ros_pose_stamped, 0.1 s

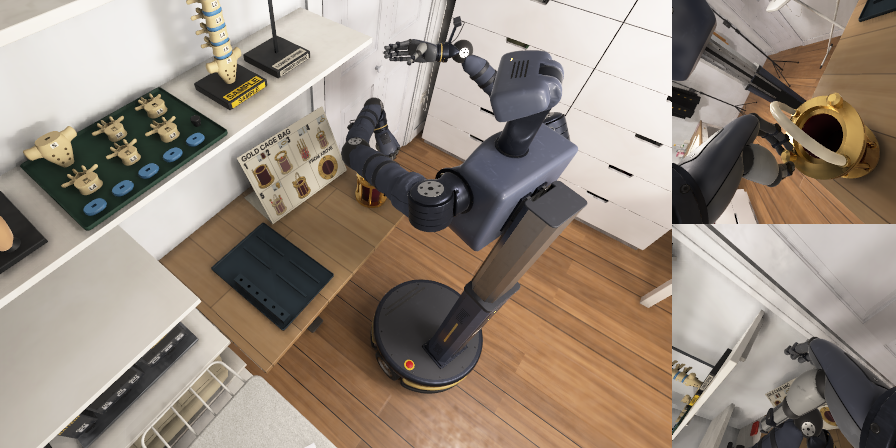R 601 -123 1340, 1 100 -4, 100 -1 -9, 96, tips 15 -12 123, 21 106 124, 4 106 125, -13 107 122, -28 104 102. L 481 -20 983, -4 -18 -98, 98 -22 0, 14, tips 13 -32 124, 24 -60 125, 7 -61 126, -10 -43 56, -22 -42 51. Base. Camera -257 742 2058, 47 -33 -82, -57 -82 0
right_pose: {position: {x: 0.6007, y: -0.1230, z: 1.3397}, orientation: {x: -0.533, y: -0.485, z: -0.471, w: 0.509}}
right_gripper: {position: 0.0960}
right_thumb: {thumb_x: 0.0149, thumb_y: -0.0121, thumb_z: 0.1231}
right_index: {index_x: 0.0211, index_y: 0.1057, index_z: 0.1242}
right_middle: {middle_x: 0.0039, middle_y: 0.1063, middle_z: 0.1253}
right_ring: {ring_x: -0.0125, ring_y: 0.1067, ring_z: 0.1216}
right_little: {little_x: -0.0281, little_y: 0.1044, little_z: 0.1022}
left_pose: {position: {x: 0.4812, y: -0.0198, z: 0.9828}, orientation: {x: 0.778, y: 0.622, z: -0.070, w: 0.057}}
left_gripper: {position: 0.0135}
left_thumb: {thumb_x: 0.0132, thumb_y: -0.0321, thumb_z: 0.1244}
left_index: {index_x: 0.0241, index_y: -0.0604, index_z: 0.1246}
left_middle: {middle_x: 0.0068, middle_y: -0.0610, middle_z: 0.1256}
left_ring: {ring_x: -0.0102, ring_y: -0.0426, ring_z: 0.0560}
left_little: {little_x: -0.0220, little_y: -0.0418, little_z: 0.0509}
base: {forward: 0.0000, left: 0.0000, turn_left: 0.000}

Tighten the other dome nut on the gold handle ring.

right_pose: {position: {x: 0.6006, y: -0.1230, z: 1.3398}, orientation: {x: -0.533, y: -0.485, z: -0.471, w: 0.509}}
right_thumb: {thumb_x: 0.0149, thumb_y: -0.0120, thumb_z: 0.1231}
left_pose: {position: {x: 0.4810, y: -0.0197, z: 0.9837}, orientation: {x: 0.769, y: 0.632, z: -0.069, w: 0.058}}
left_thumb: {thumb_x: 0.0143, thumb_y: -0.0316, thumb_z: 0.1244}
left_index: {index_x: 0.0241, index_y: -0.0619, index_z: 0.1246}
left_middle: {middle_x: 0.0058, middle_y: -0.0615, middle_z: 0.1256}
left_ring: {ring_x: -0.0106, ring_y: -0.0421, ring_z: 0.0564}
left_little: {little_x: -0.0216, little_y: -0.0419, little_z: 0.0511}
